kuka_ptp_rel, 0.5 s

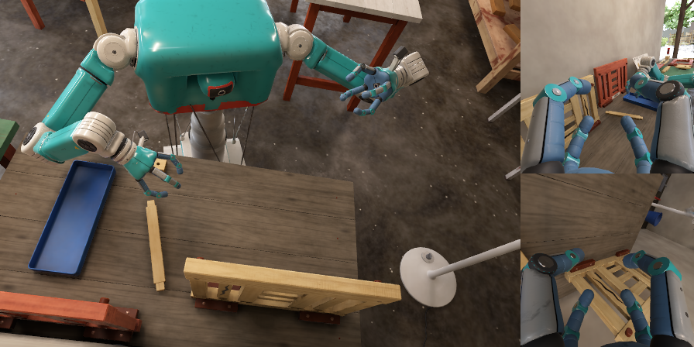R joints 48 50 -10 122 85 -86 24, 456 -170 248, 33 66 -68, 65 37 67, 63, tips 0 -43 123, 33 0 123, 0 33 123, -33 0 123. L joints 35 62 22 114 -54 61 -71, 412 282 463, 36 -93 5, -73 -25 64, 63, tips 0 43 124, 34 0 124, 0 -34 124, -34 0 124. Torso joints 331. Base. Camera 861 -141 1026, -44 23 -87, 23 96 14

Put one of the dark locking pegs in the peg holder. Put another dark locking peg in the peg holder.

R: PTP_REL {A1 8.40, A2 -0.86, A3 -11.18, A4 -2.23, A5 -12.27, A6 -1.73, A7 -9.48}
R: GRIP(31.7)
R: SET_thumb({thumb_x 0.0, thumb_y 11.7, thumb_z -0.9})
R: SET_index({index_x -11.1, index_y 0.0, index_z -1.9})
R: SET_middle({middle_x 0.0, middle_y -11.1, middle_z -1.9})
R: SET_ring({ring_x 11.1, ring_y 0.0, ring_z -1.9})
L: PTP_REL {A1 4.80, A2 -2.35, A3 -10.21, A4 -3.76, A5 -2.54, A6 -13.22, A7 12.54}
L: GRIP(25.0)
L: SET_thumb({thumb_x 0.0, thumb_y -16.0, thumb_z -3.1})
L: SET_index({index_x -18.1, index_y 0.0, index_z -5.0})
L: SET_middle({middle_x 0.0, middle_y 16.7, middle_z -5.0})
L: SET_ring({ring_x 16.7, ring_y 0.0, ring_z -5.0})
SET_base({forward 0.0, left 0.1, turn_left -0.06})
